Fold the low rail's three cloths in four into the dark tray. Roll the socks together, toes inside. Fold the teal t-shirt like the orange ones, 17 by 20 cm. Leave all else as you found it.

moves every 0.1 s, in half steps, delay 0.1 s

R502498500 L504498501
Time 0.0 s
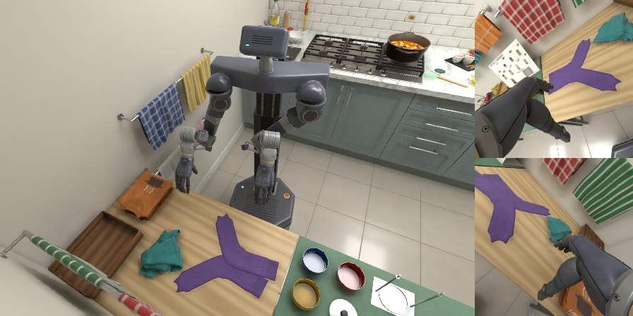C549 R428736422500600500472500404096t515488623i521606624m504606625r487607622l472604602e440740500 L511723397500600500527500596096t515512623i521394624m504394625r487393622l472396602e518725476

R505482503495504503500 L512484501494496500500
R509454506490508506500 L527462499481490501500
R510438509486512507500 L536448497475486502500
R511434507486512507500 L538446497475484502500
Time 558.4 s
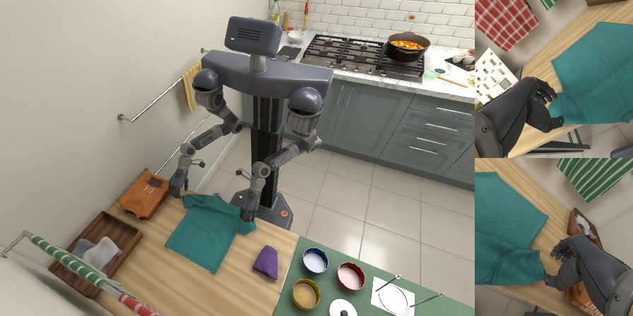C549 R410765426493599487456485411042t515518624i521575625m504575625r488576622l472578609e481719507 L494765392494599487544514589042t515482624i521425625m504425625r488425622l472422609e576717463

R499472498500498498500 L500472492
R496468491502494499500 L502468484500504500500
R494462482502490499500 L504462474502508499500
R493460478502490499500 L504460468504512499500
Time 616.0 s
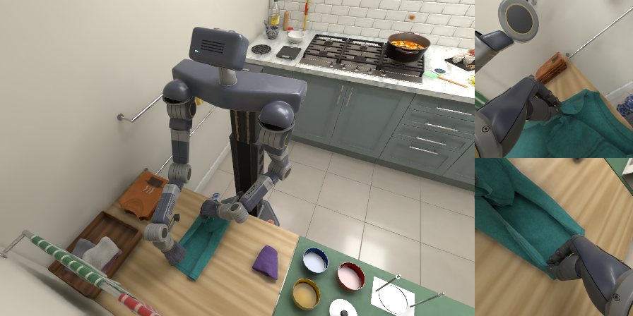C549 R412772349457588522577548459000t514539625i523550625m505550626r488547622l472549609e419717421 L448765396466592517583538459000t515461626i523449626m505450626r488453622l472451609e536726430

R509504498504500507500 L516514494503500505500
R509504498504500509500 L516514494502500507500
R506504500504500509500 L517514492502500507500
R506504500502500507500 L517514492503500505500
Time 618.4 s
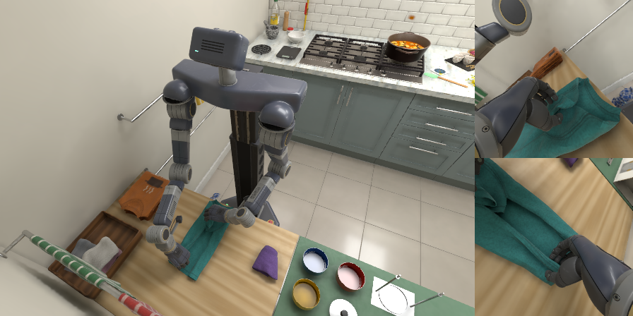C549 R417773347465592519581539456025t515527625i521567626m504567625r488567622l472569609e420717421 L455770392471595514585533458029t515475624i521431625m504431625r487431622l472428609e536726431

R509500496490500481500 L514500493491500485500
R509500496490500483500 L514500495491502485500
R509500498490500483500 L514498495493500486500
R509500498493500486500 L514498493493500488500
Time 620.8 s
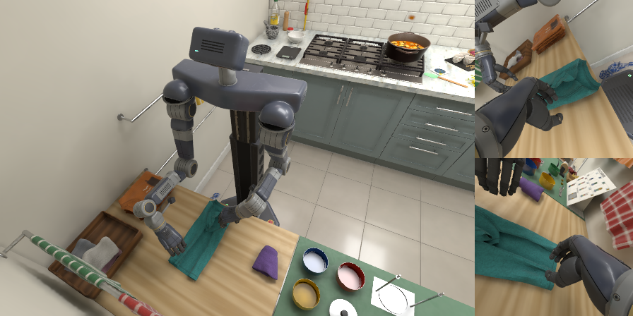C549 R418756354500600500575500433025t515527625i521567626m504567625r488567622l472569609e422724436 L477757379500600500598500479029t515475624i521431625m504431625r487431622l472428609e536725435

R467472547500520500500 L521478481500484500500
R467472547500520500500 L522478479500484500500
R467470547502520500500 L522478479500482500500
R466470545502520500500 L521478481498482500500
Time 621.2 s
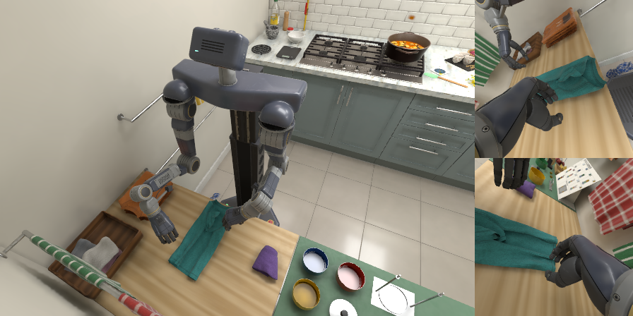C549 R410749364500600500563500422025t515527625i521567626m504567625r488567622l472569609e424727444 L482752374500600500600500492029t515475624i521431625m504431625r487431622l472428609e535725435

R466470545500520500500 L521476481498484500500
R467470547500520500500 L523476481500484500500
R467472547502520500500 L523478481500482500500
R467472547502520500500 L522478479500482500500
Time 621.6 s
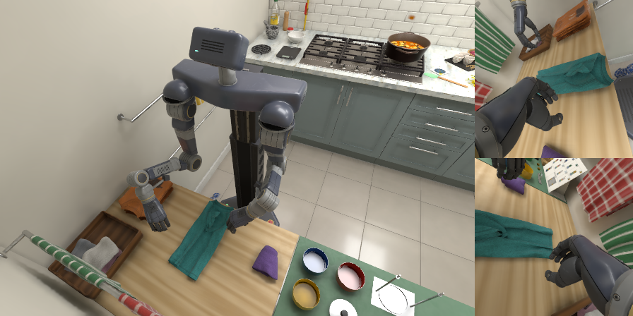C549 R403743374500600500550500413025t515527625i521567626m504567625r488567622l472569609e426728449 L487747370500600500600500505029t515475624i521431625m504431625r487431622l472428609e533725435

R470474544500518500500 L519478480500484498500
R481482526500512500500 L513486491500490498500
hold
hold
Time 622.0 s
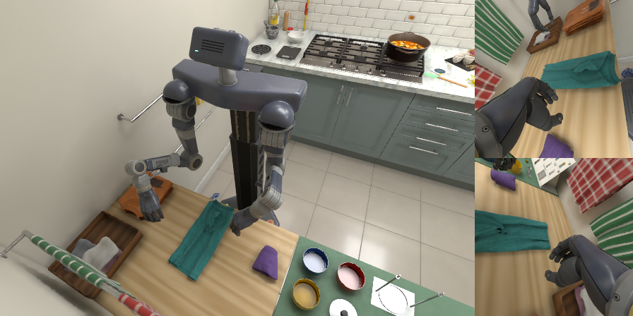C549 R397738381500600500540500408025t515527625i521567626m504567625r488567622l472569609e426728451 L490743366500600500599500515029t515475624i521431625m504431625r487431622l472428609e531726433

hold
hold
L500500500
R500500500 L499500498 B499500500
R499500496 L499500496 B497500500
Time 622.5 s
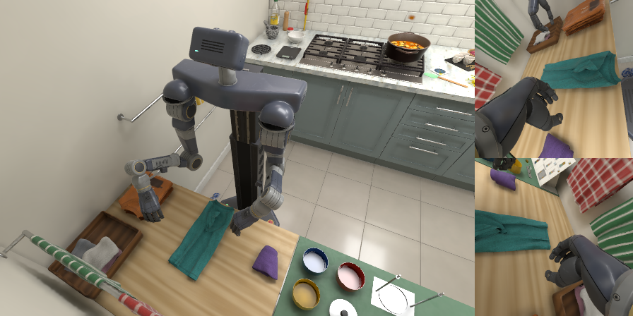C549 R397738381500600500540500408025t515527625i521567626m504567625r488567622l472569609e426728451 L490743366500600500599500515029t515475624i521431625m504431625r487431622l472428609e531726433

R498498491 L498498493 B495500500
R497498489 L497498489 B493499500
R494498484 L495500486 B491499500
R492498482 L494500482 B489499499
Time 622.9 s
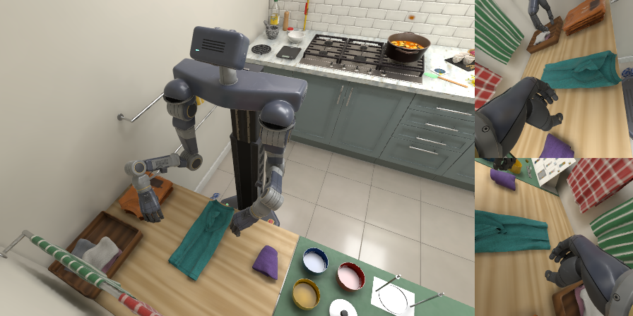C549 R397738381500600501540501408025t515527625i521567626m504567625r488567622l472569609e426728451 L490743366500600500599500515029t515475624i521431625m504431625r487431622l472428609e531727432

R493498480 L493498480 B488499499
R494500476 L491498477 B487499500
R492498473 L490498475 B486499500
R490498473 L490500473 B485499499
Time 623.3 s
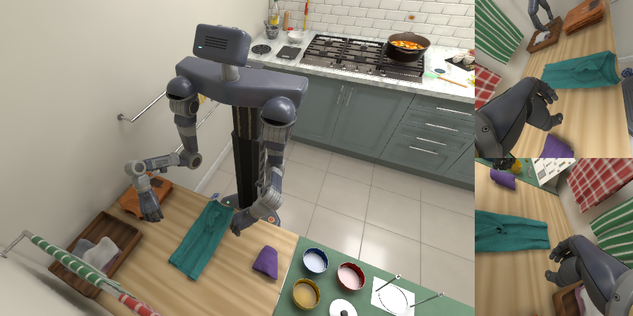C549 R397738381500600501540500408025t515527625i521567626m504567625r488567622l472569609e426727452 L490743366501600500599499515029t515475624i521431625m504431625r487431622l472428609e530728431

R490498473 L490500475 B484499499
R490500475 L490498475 B484499500
R490498475 L492498475 B485498500
R490498473 L492500475 B486498499
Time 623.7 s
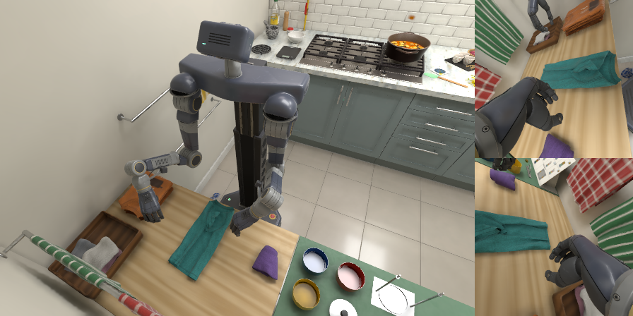C549 R397738381500600501540501408025t515527625i521567626m504567625r488567622l472569609e426725454 L490743366501600500599499515029t515475624i521431625m504431625r487431622l472428609e530729431

R490500475 L490500475 B486499499
R491500477 L491498477 B487500500
R495498480 L494498482 B489499500
R496496483 L496500484 B491499499
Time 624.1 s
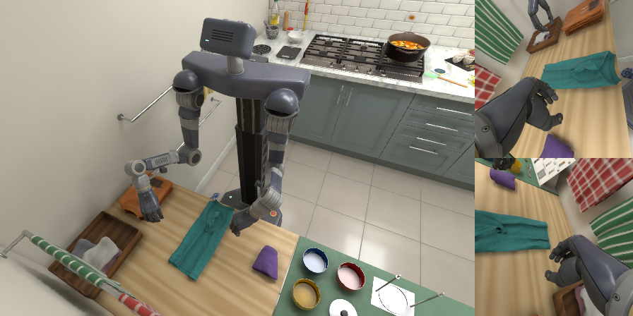C549 R397739381500600501540501408025t515527625i521567626m504567625r488567622l472569609e425724455 L490743366501600500599499515029t515475624i521431625m504431625r487431622l472428609e530729431

R495500486500498500500 L495500486 B492499499
R494500490 L497498489 B494500500
R497498495 L498498493 B496500500
R500498498
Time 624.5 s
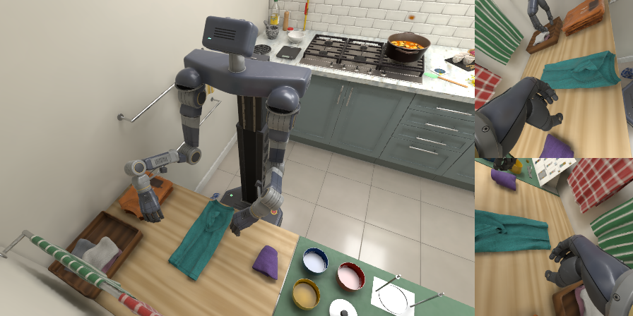C549 R397738381500600501541501409025t515527625i521567626m504567625r488567622l472569609e425722456 L490743366501600500599499515029t515475624i521431625m504431625r487431622l472428609e530728431

hold
hold
hold
hold
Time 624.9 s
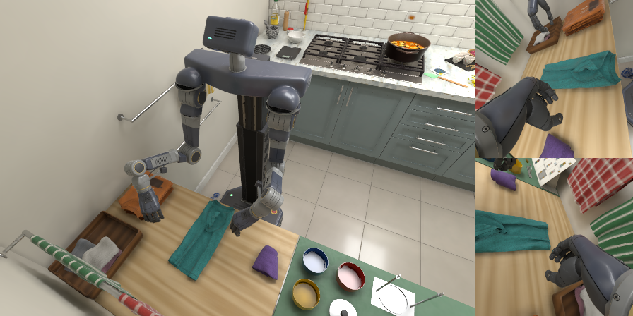C549 R397738381500600501540501409025t515527625i521567626m504567625r488567622l472569609e425722456 L490743366500600500599500515029t515475624i521431625m504431625r487431622l472428609e530728431

R502500500l500501500 L498500500t500501500r500499500
R507506489500504498500t500497500i500503500m500502500r500503500l500503500 L479504486502496500500
R512514478501508496500 L457508473504490501500
R515518473501510496500i500502500 L449512466504488501500
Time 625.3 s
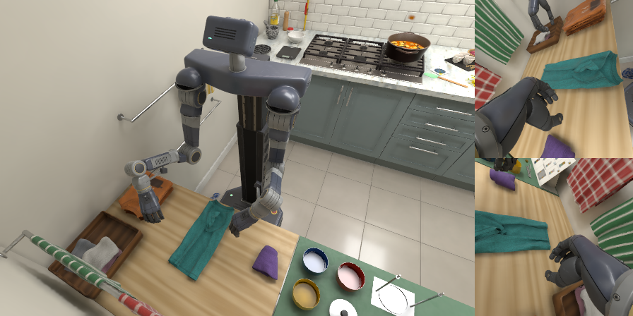C549 R398739380501600501539500408026t515526625i521567626m504568625r488568622l472570609e425722456 L488744365500600501599500516030t515476624i521431625m504431625r487430622l472428609e530728430

R515518473501512496500 L449512466503490503500
R515518475500512494500 L448510468503490503500
R515518475500510494500 L448510468503488503500
R515518475501510496500 L450510469503488503500
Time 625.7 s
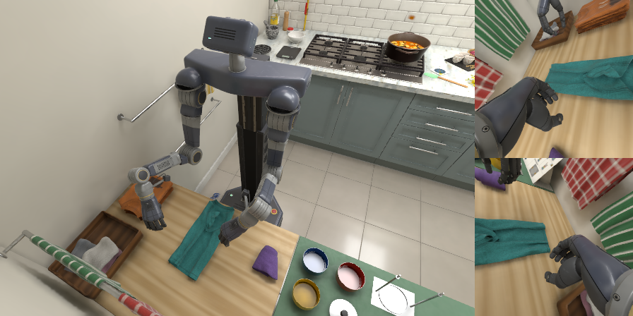C549 R401743374505600502531500405030t515524625i521569626m504569625r488570622l472572609e427722455 L476747357499600505597500524030t515476624i521431625m504431625r487430622l472428609e526727423

R515518473501510496500 L450510469505490503500
R515518473501510496500 L449512466504490501500
R515518475501512496500 L449512466504488501500
R515518475499512496500 L448510468503488503500
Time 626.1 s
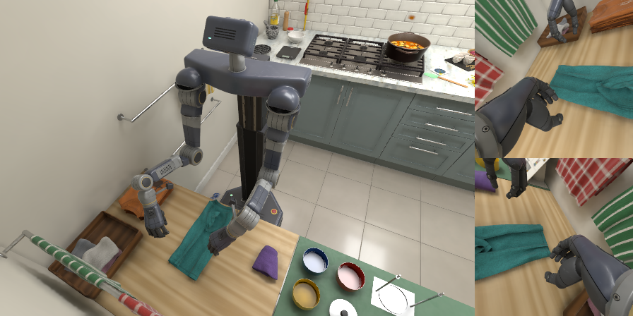C549 R404748367509600502524500403030t515524625i521569626m504569625r488570622l472572609e428722453 L465750349497600508595500532030t515476624i521431625m504431625r487430622l472428609e521725416

R515516475499510496500 L450510469503488503500
R515516475501510496500 L450510469503490503500
R515518475501510496500 L452512469503490503500
R510520476499508498500 L463516474501490502500
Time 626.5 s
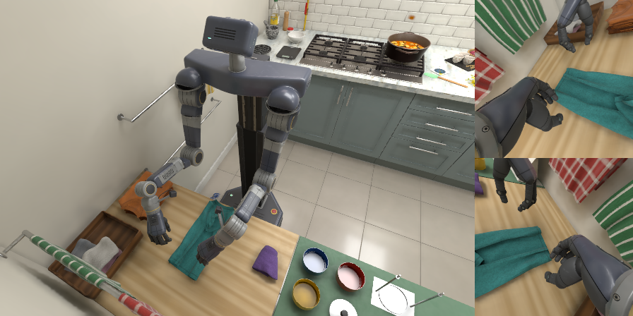C549 R408752361512599502516500401030t515524625i521569626m504569625r488570622l472572609e429721451 L453752342495599512592500540030t515476624i521431625m504431625r487430622l472428609e515721409

R507522479499506498500 L473520483500494500500
R505522481500506500500 L479522486498494500500
R505522481500506500500 L479522486498494501500
R505522481500506500500 L481524487500494502500
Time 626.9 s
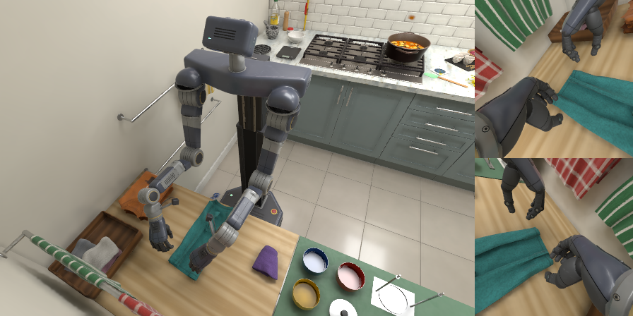C549 R409757356514599502510500401030t515524625i521569626m504569625r488570622l472572609e429720449 L446757337494599513589500545030t515476624i521431625m504431625r487430622l472428609e511718405

R505524481500506502500 L479522486500494500500
R505524481498504501500 L479522484
R505522481498504500500 L479522486498496500500
R505522481500506500500 L479522486498494501500
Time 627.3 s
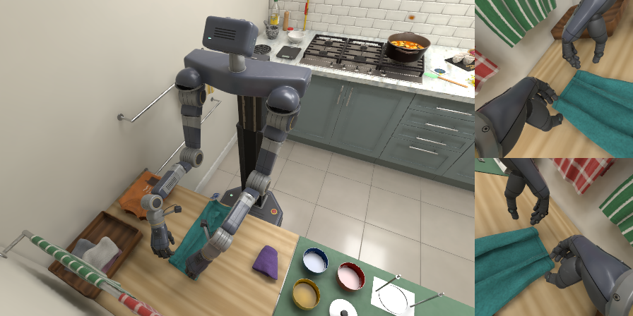C549 R410763351514599501506500400030t515524625i521569626m504569625r488570622l472572609e429719447 L441763333494599513587500549030t515476624i521431625m504431625r487430622l472428609e509716403

R505522481500506500500 L481522487500494502500
R505518489 L490518491500496500500
R502514499 L498516500
R501516502 L501516502
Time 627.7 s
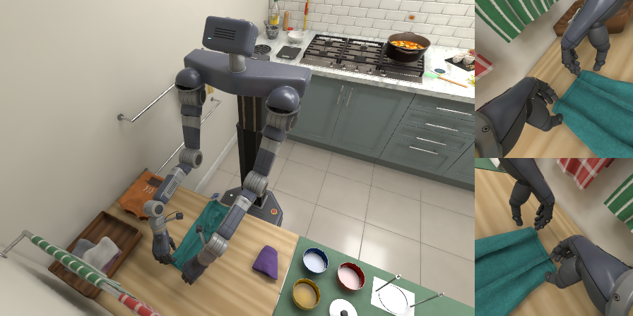C549 R411768347514599501503500400030t515524625i521569626m504569625r488570622l472572609e429717444 L437768330493599512585500552030t515476624i521431625m504431625r487430622l472428609e506713400

R501516504 L501516504
R500514502 L501514502
R501516502 L501514502
R500514500 L502514500
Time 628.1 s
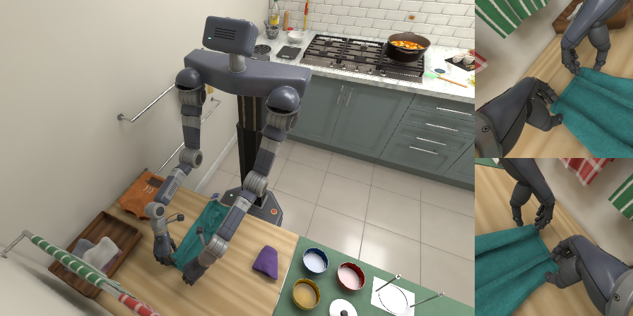C549 R411772347514599501503500400030t515524625i521569626m504569625r488570622l472572609e429717445 L437772330493599512585500552030t515476624i521431625m504431625r487430622l472428609e506713400

R501514502 L501514502
hold
R501502502 L501500502
hold
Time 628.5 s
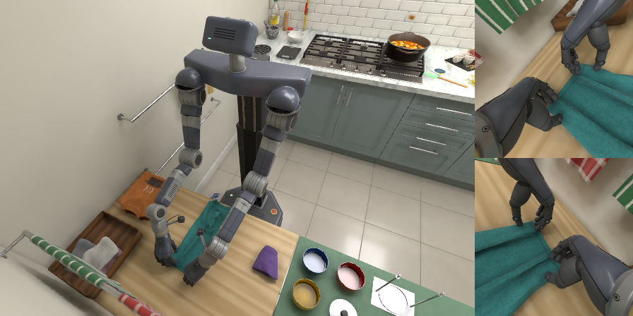C549 R411774347514599501503500400030t515524625i521569626m504569625r488570622l472572609e429717444 L437775330493599512585500552030t515476624i521431625m504431625r487430622l472428609e506713399

hold
hold
R501500502 L501502502
R501502502 L501504502
R501504502
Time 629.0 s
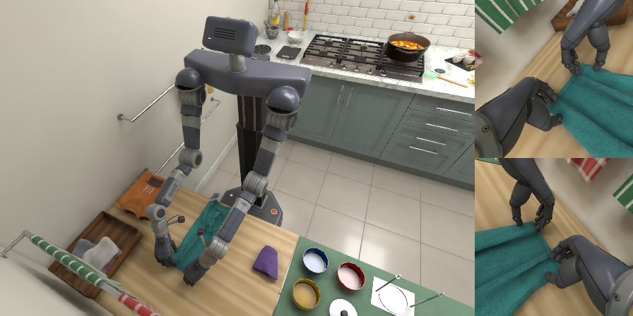C549 R411775347514599500503500400030t515524625i521569626m504569625r488570622l472572609e429717444 L437775330493599512585500552030t515476624i521431625m504431625r487430622l472428609e506713399

R500504502 L501502502
R500504502 L501504502
R501504502 L501504502
R501504502 L500504500
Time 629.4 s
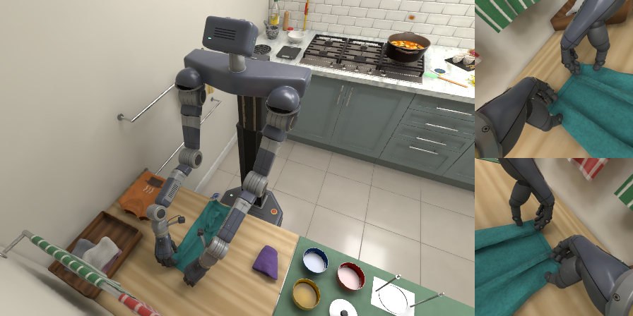C549 R411776347514599500503500400030t515524625i521569626m504569625r488570622l472572609e429717444 L437776330493599512585500552030t515476624i521431625m504431625r487430622l472428609e506713399

R501504502 L500504500
R501504502 L501504502i500499500
R501506502 L501504502
R501508502 L501506502
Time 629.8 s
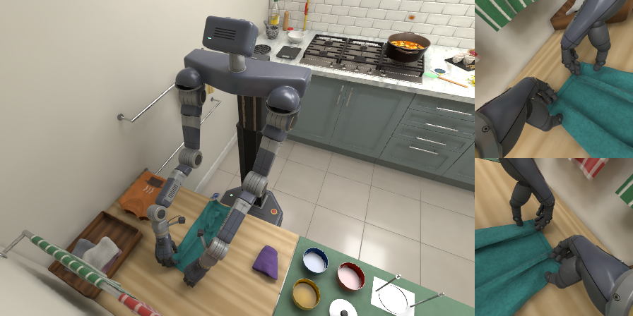C549 R411777347514599500503500400030t515524625i521569625m504569625r488570622l472572609e429717444 L437777330493599512585500552030t515476624i521431625m504431625r487430622l472428609e506712399

R501508502 L501506502m500499501
R500500502500500500500m499501501 L502498500
R501498502m499502501 Lt500500501i500499501m499498501
Rt500501499i500501500
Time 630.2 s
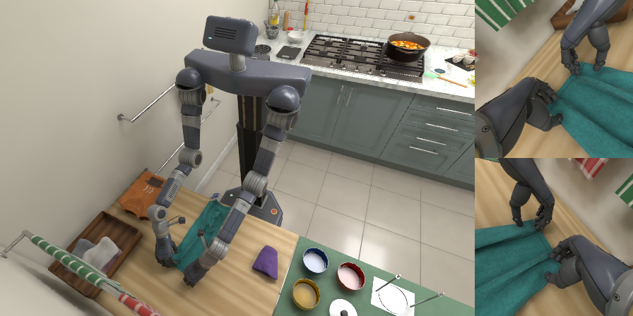C549 R411777347514599500503499400030t515524625i521569625m504569625r488570622l472572609e429717444 L437777330493599511585500552030t515476624i521431625m504431625r487430622l472428609e505712399

Rm500502501 Li499500501
hold
Lm500498501
Rt500503501i500496500m500497501r500495500l500495500 L501502502t500494499i500507499m500503500r500504500l500504500
R501502502i500495500m500495500r500494500 Lt500493499i501508499m500505500r500505500l500505500
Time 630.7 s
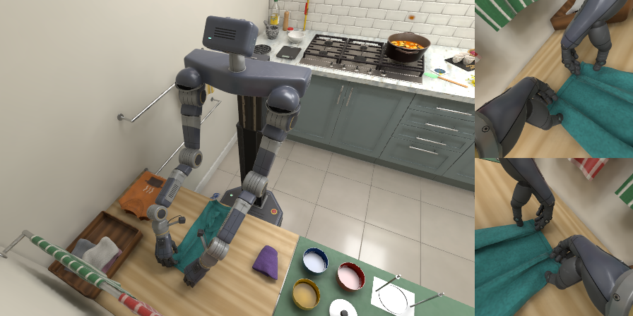C549 R411777347514599500503499400029t515525624i521569625m504569625r488570622l472572609e429717444 L437777330493599512585500552030t515475625i520431626m504431625r487430622l472428609e505712399

R501504502t500504500i500495500m500495500r500494500l500495500 L501504504i501508499m500505500r500505500l500505500
Rt500505500i500495500m500494500r500494500l501495500 Lt500496500i500506500m500505500r500505500l500505500
R501502504502500500500t500505500i500495500m500495500r500494500l501495500 Lt500497500i500505500m500504500r500505500l500505500
R501504504t500504500i500495500m500495500r500494500l500495500 L503504505t500497500i500505500m500504500r500505500l500505500
